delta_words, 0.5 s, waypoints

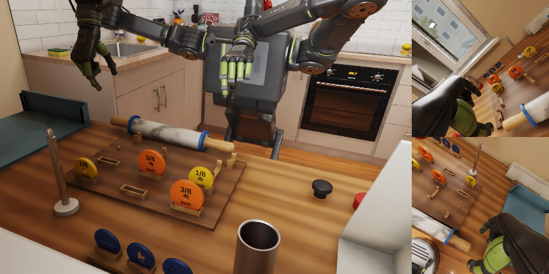R -274 211 780, 30 91 27, -35 37 -86, 39, tips 15 9 124, 15 84 126, 7 43 75, -10 40 66, -21 39 59. L 68 213 684, -3 91 -42, 32 40 86, 39, tips 15 -9 124, 15 -84 125, 6 -43 74, -10 -40 66, -22 -39 59. Camera 378, 2 44 90, 100 -4 0

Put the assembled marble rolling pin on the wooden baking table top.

done
